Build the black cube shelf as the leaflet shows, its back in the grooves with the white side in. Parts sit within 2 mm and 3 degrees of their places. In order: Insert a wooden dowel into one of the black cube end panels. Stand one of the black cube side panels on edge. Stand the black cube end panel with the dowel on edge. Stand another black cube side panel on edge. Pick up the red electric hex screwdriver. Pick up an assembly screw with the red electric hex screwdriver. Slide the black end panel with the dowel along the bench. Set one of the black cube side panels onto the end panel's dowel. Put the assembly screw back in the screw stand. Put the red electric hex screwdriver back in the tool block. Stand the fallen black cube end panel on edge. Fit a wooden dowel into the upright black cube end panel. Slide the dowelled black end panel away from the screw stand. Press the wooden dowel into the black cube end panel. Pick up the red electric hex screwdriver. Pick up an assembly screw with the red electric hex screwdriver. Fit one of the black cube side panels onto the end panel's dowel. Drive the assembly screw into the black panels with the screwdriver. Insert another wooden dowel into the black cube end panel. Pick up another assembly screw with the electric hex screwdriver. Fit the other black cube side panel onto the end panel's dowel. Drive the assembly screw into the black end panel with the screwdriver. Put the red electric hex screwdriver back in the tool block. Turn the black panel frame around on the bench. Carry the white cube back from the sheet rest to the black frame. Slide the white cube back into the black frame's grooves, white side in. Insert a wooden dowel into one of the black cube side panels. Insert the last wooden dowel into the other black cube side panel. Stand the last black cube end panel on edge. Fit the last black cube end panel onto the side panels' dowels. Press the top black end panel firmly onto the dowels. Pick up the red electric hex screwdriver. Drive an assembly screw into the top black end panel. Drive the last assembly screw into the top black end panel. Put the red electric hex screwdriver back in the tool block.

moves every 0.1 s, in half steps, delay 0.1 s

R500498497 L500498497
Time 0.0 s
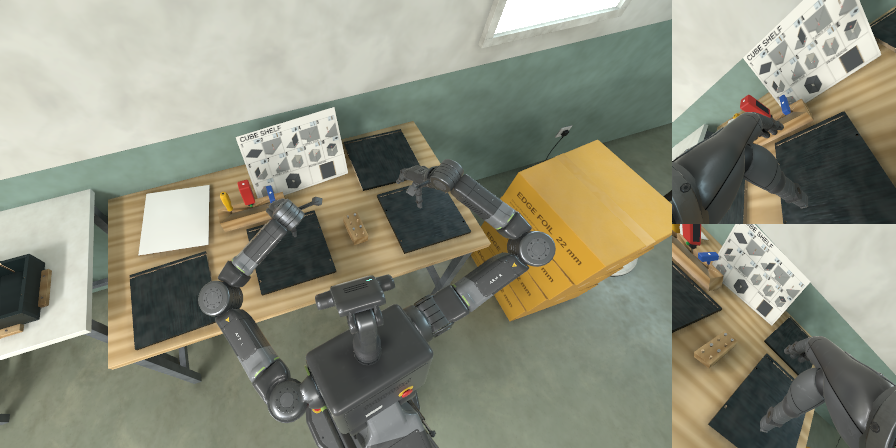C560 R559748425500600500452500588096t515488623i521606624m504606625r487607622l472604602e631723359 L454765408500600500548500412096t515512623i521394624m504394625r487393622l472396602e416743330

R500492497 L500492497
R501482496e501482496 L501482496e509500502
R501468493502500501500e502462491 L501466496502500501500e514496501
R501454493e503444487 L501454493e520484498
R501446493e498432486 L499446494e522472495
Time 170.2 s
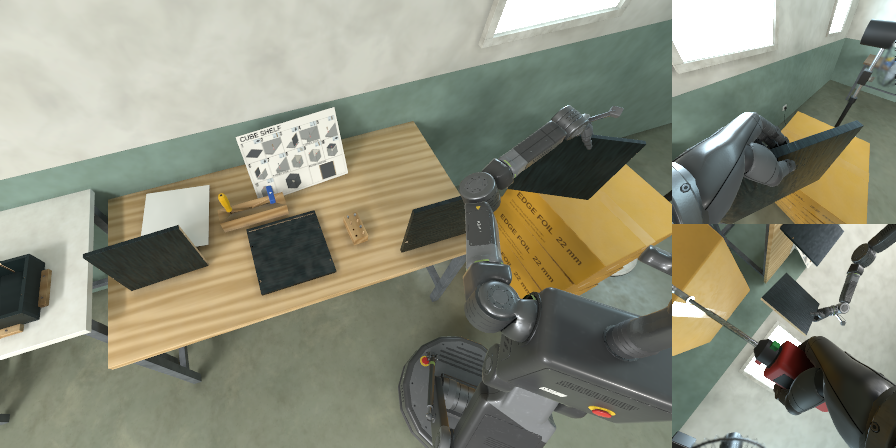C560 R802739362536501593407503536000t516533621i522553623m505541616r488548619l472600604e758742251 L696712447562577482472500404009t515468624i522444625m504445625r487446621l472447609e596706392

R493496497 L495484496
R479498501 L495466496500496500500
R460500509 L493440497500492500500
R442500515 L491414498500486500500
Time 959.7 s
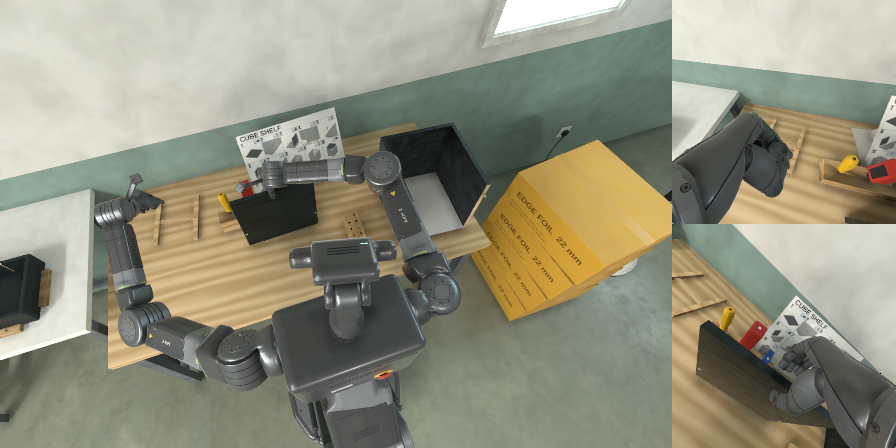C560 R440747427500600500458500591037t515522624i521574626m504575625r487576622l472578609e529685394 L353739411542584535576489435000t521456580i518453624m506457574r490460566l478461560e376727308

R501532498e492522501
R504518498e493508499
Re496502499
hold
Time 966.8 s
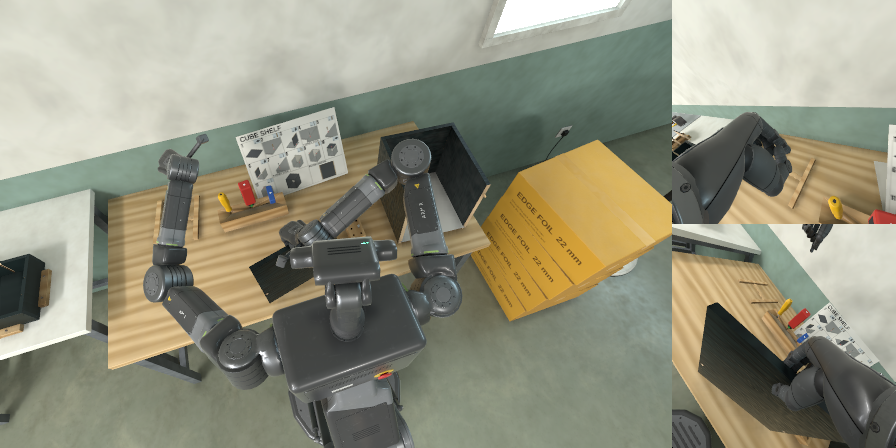C560 R464747372498600501432498573008t516532624i521556626m505554626r488552621l474549609e545675395 L375724434499592538585521451000t521456591i517442627m505457582r490461570l478462561e388720333

Rm497487493r501495498 Lt496548515i502472497m499444527r496436539l492445540
Lt498528501i503480496m500466508r499445515l494440518
Lt499512497i502489497m500482500r501475501l498463498
Lr501490498l501485495
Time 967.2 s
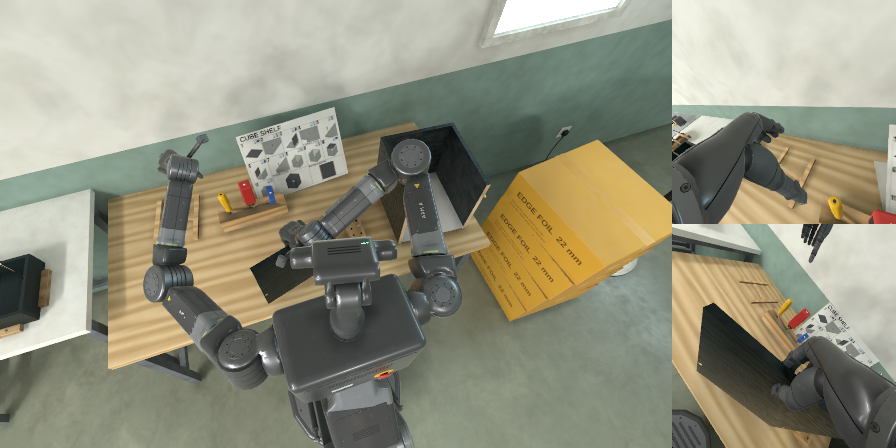C560 R464747372498600501432499573008t516531624i521555625m507554625r487552622l474550609e545675395 L375724434500592538585521451094t515509624i519399626m504400626r486403623l472414609e388720333

Ll501492496
Lt500501500m500499500
Rm498486492r501494497 Ll499495497 B501498495
B502495486
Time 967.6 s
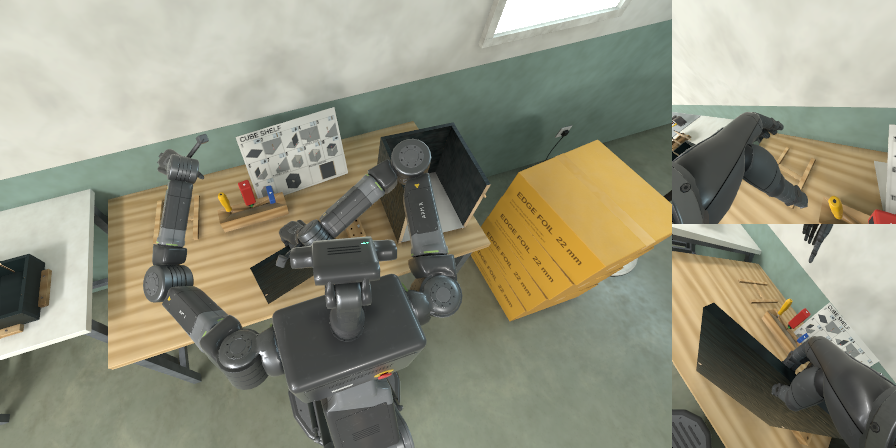C560 R464747372499600501432499573008t516531624i521555625m507554625r487552622l473550609e545675395 L375724434499592538585521451096t515513623i521394624m504393625r487393621l472397603e388720333

B503490474
B504485464
B505480454
B506476444
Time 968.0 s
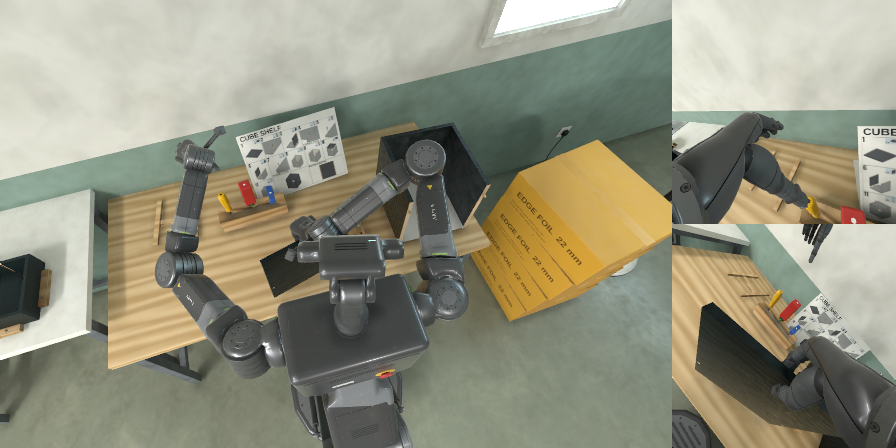C560 R473747377499600501438499579008t516531624i521555625m509554625r487552622l473550609e555675394 L390724447503592538581521444096t515512623i521394624m504393625r487393621l473399604e394720343

Ri497472484m496485492l502498499 B507474436
B508471429
B508469424
B508467419
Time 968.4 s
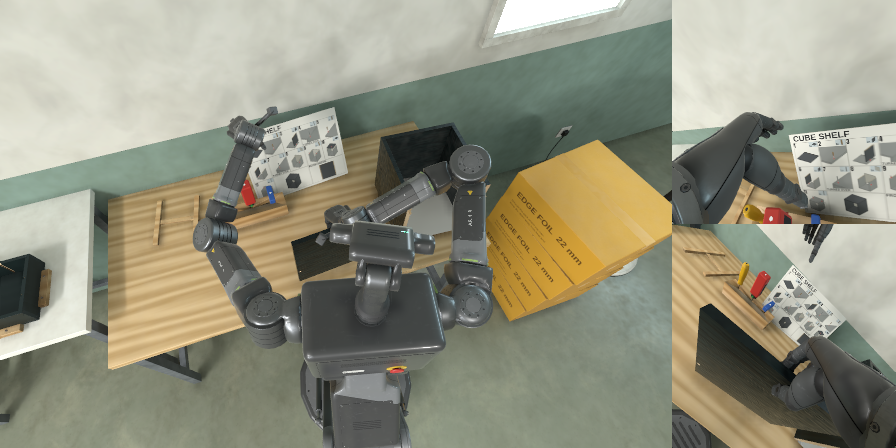C560 R499747388499600501454499589008t516530624i522554625m509553625r487552622l474550609e580675389 L430724472510592537569521430096t515512623i521394624m504393625r487393621l473399604e412720367

B508466418
B509465416
B509465417
Rm496484491l502499499 B508467420
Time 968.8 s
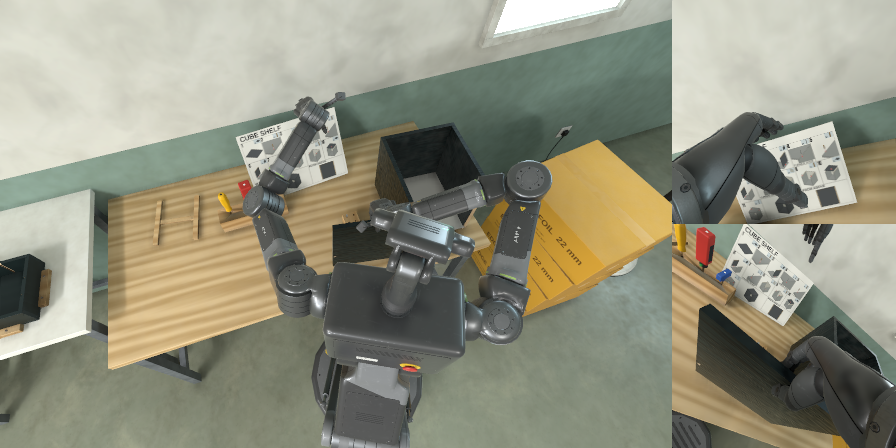C560 R534747393499600501476499597008t516530624i522554625m509553625r487552622l474550609e612675376 L486724491518592534550521416096t515512623i521394624m504393625r487393621l473399604e444720393

B507469424
B507471429
Rt502546474m499486492l501500500 B507474435
B506477444
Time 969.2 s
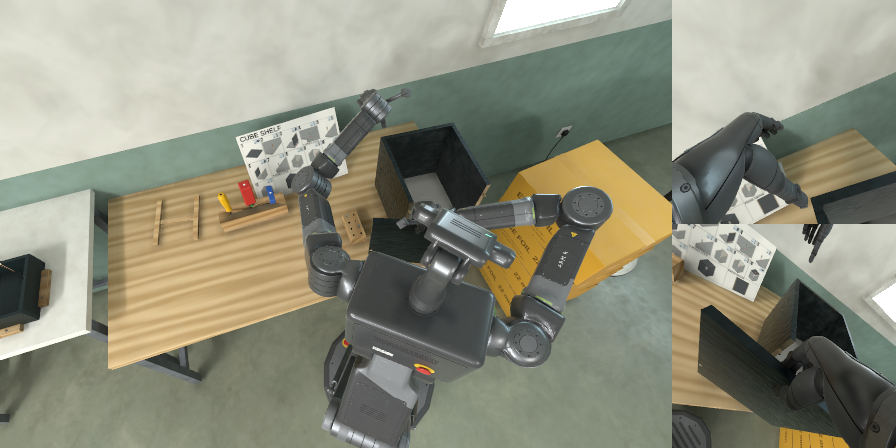C560 R565747391499600501498499600008t515531624i522555625m505553625r487551622l475550608e638675357 L540724497525592529531521407096t515512623i521394624m504393625r487393621l473399604e478720411

B505481454
Rr502493497l500500499 B504485464
B503490474
B502494485
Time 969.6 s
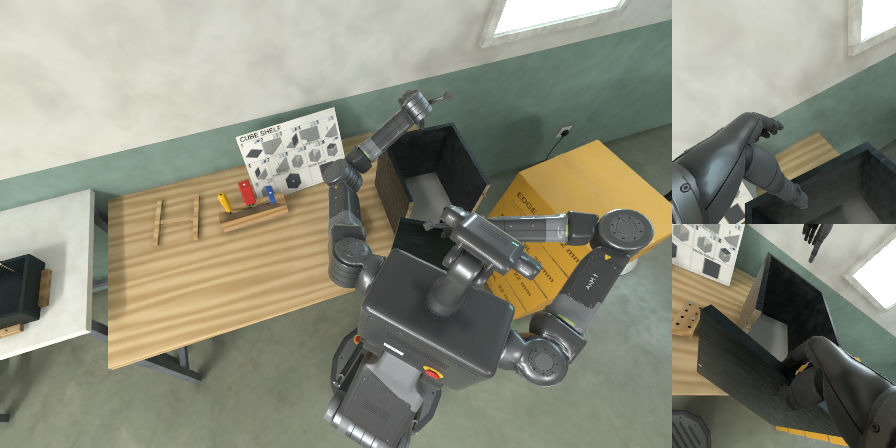C560 R582747387499600502510499600008t515531624i522555625m506553625r487552622l475551608e652675342 L569724495528592526520521404096t515512623i521394624m504393625r487393621l473399604e501720418

Rr501494497l499501500 L494498498
hold
Rl498501501
hold
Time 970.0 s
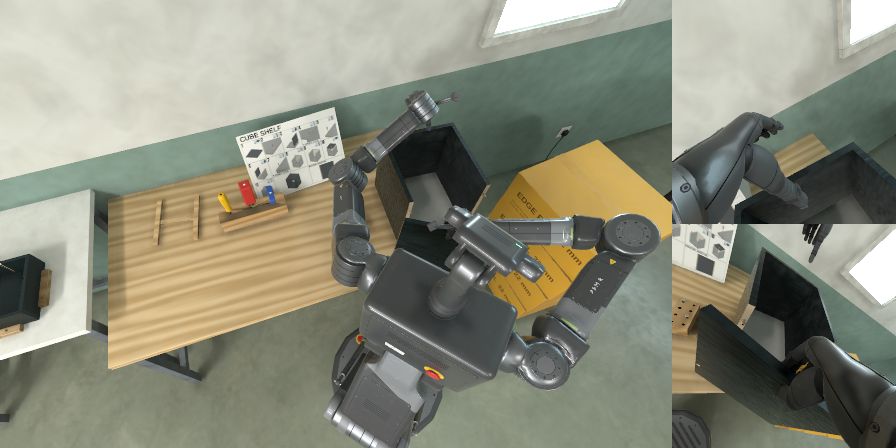C560 R585747386499600502512499599008t515531624i522554625m506554625r488552622l474552608e655675339 L575724494529592525518521404096t515512623i521394624m504393625r487393621l473399604e506720419

hold
hold
Rl501499500
hold
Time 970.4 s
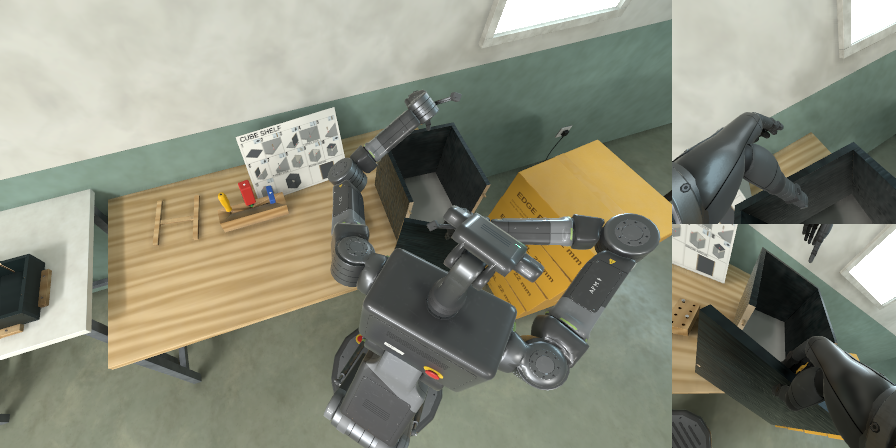C560 R585747386499600502512499599008t515531624i522554625m506554625r488552622l473552609e655675339 L575724494529592525517521404096t515512623i521394624m504393625r487393621l473399604e506720419

hold
R506494505500494500500 L500502497t500498501i500502501m500502500r500503500l500503502
R513496513500486500500 L501508496t500492501i500507501m500508500r500508500l500508504
R521498525500478500500 L501514496t500488501i500511501m500512500r500512500l500510504
R525498530500472500500 L501518496t500487501i500513500m500512500r500512500l500510503
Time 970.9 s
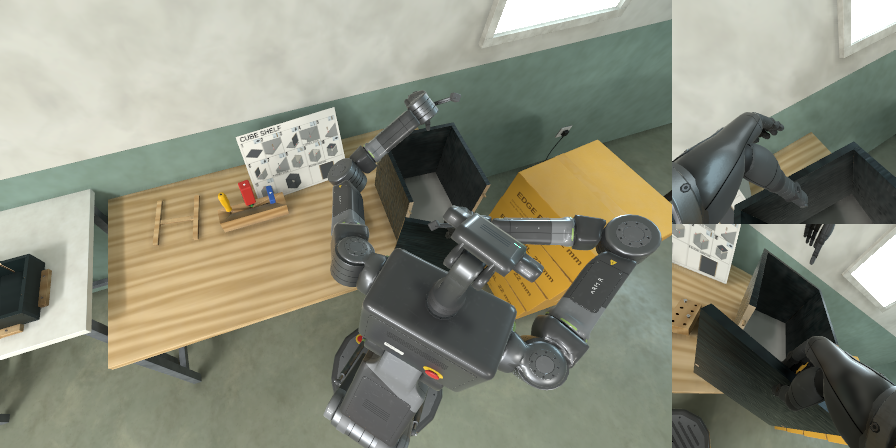C560 R586747388499600501508499600008t515531624i522554625m506554625r488552622l473552609e656675338 L575725494529592525518521404096t515510623i521398625m504397625r487397621l472402606e506721419

R527498537500468500500 L500522497i500511500m500512500r500512500l500509502
R525498539500466500500e522508479 L498524496i500512500m500512500r500512500l500507501
R523500542502466501500e518510484 L498522496t500497498i500512500m500512500r500512500l500505500
R522500543502468501500e510506490 L498522496t500491499i500505500m500505500r500505500l500504500
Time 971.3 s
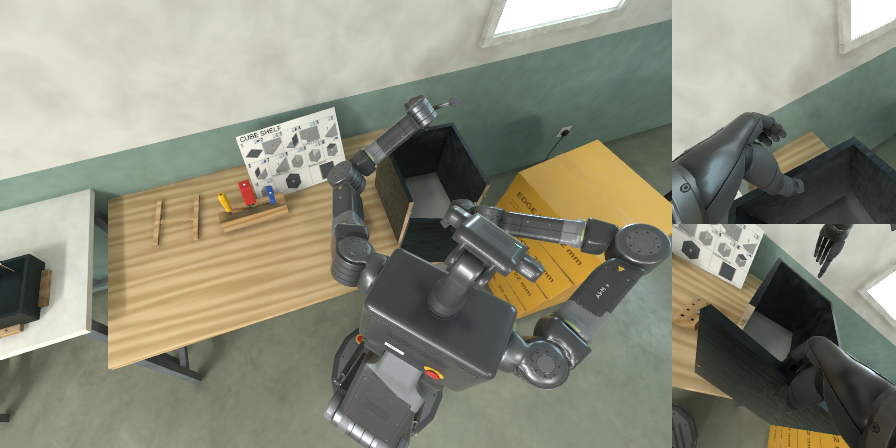C560 R590748395499600501488499599008t515531624i522554625m506554625r488552622l473552609e661678334 L575729494529592525518521404068t515497625i521414625m504413625r487414621l472415609e505723418

R519500549500468500500 L500520497t500489500i500504500m500505500r500504500
R520496555500468500500 L501520496t500496500i500504500m500502500
R517496549502472501500 L500518497t501482498i500513498m500508499l500501500
R513496538502478501500 L500514497t500497500i500501500m500502500
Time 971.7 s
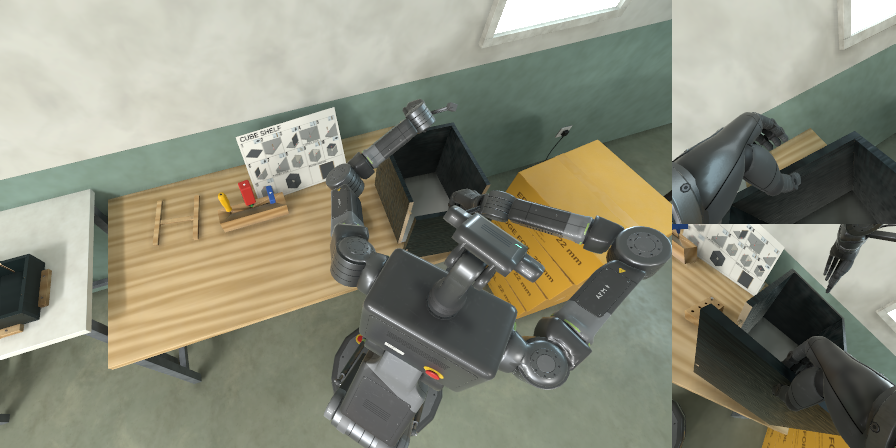C560 R594749403499600500470499595008t515531624i522554625m506554625r488552622l473552609e662680333 L575733494529592525518521404052t515488624i521421625m504420625r487420621l472419609e504725417

R506496521 L500506497t501488499i500503500m500503500
Rt503546475l500499500 L499498494500498500500t499505501i500494501m500498501
L499496494m500498500
R499490494
